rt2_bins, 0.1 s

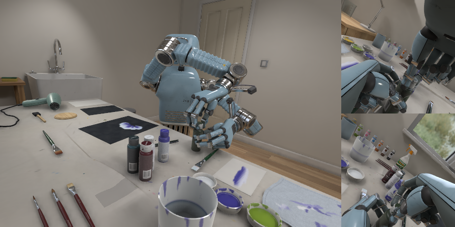R 624 48 99, 4 -7 -100, 56 -83 8, 18, tips 16 72 128, 26 106 127, 6 108 127, -9 62 69, -20 61 60. L 621 49 51, -20 -92 -34, -98 21 0, 27, tips 16 -69 126, 26 -112 127, 6 -113 127, -10 -64 57, -22 -63 51. Camera 1194 -71 293, -96 3 -27, 1 100 7

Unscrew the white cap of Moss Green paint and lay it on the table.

0 128 128 128 128 128 162 248 128 131 125 128 125 127 128 125 127 128 128 127 128 128 128 128 128 128 128 128 128 226 128 128 128 128 128 128 128 128 128 128 128 128 128 128 128
